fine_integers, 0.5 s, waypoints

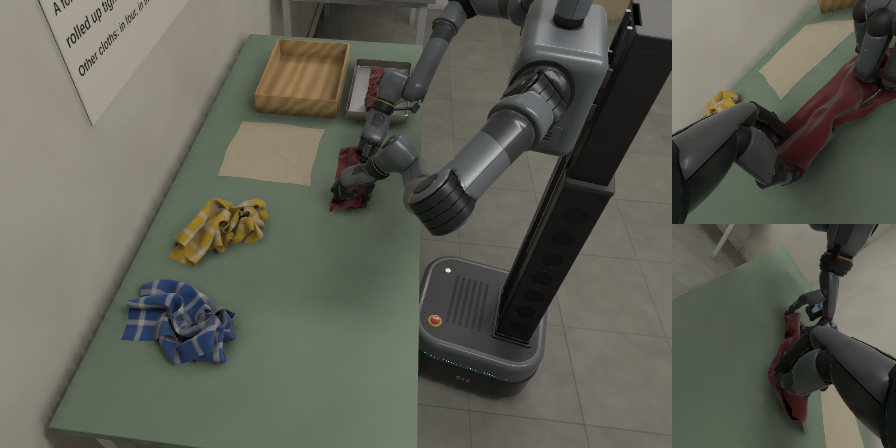R 455 15 19, 25 11 -96, -7 99 9, 0, tips 17 42 123, 24 55 125, 6 52 124, -14 43 56. L 442 188 17, 1 0 -100, -100 -9 -1, 43, tips 17 -17 123, 26 -76 124, 6 -77 124, -13 -40 67. Base. Camera 164 1127 963, 23 -64 -73, -94 -34 1
45550,1465,1893,-797,28777,1482,0,1745,4214,12253,2415,5464,12516,560,5187,12380,-1355,4272,5649,44180,18797,1704,-23123,21217,-79,4258,1672,-1738,12347,2623,-7638,12443,560,-7654,12430,-1310,-4013,6666,0,0,0

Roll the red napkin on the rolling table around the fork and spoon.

45560,2698,1830,-800,28784,1474,0,1844,5127,11965,2317,4718,12178,560,4772,12143,-1353,4276,5641,44194,18801,1491,-23113,21202,-105,4280,1701,-1727,12326,2636,-7673,12440,560,-7675,12435,-1308,-4082,6627,-6,0,-2
